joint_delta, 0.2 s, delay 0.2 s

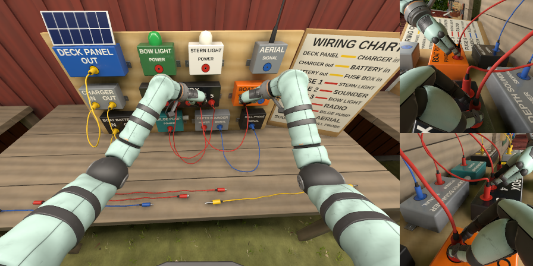R joints 61 24 3 74 81 -98 -59, 683 -192 226, 70 -5 -72, 1 100 -5, 2, tips 15 28 105, 14 47 105, 6 38 53. L joints 68 13 -13 69 73 -76 -44, 674 -3 226, 63 -12 -77, -4 98 -19, 1, tips 15 -30 104, 14 -50 104, 6 -38 53. Torso joints 232. Base. Head 0 36. Camera 145 -1 561, 72 0 -69, 0 -100 0

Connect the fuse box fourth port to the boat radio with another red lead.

R506498512471509516479498t500531485i506471483m500500500 L506499503478499509484499t500472486i505526486m500500500 B500500500 E499499
